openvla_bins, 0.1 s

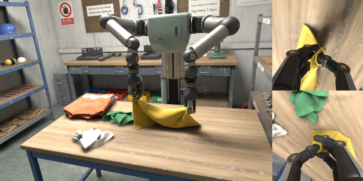R -2 37 1265, 8 94 33, 81 -25 53, 1, tips 0 -3 142, 23 0 143, 0 15 149, -23 0 144. L 303 116 1182, 8 94 34, -24 35 -90, 3, tips 0 7 142, 23 -5 144, 0 -14 147, -23 -5 144. Base. Camera 1449, -8 -94 -33

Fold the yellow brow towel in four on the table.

130 123 127 126 127 128 0 128 128 128 128 128 128 128 128 128 128 128 128 132 120 125 127 128 129 0 128 128 128 128 128 128 128 128 128 128 128 128 128 128 128
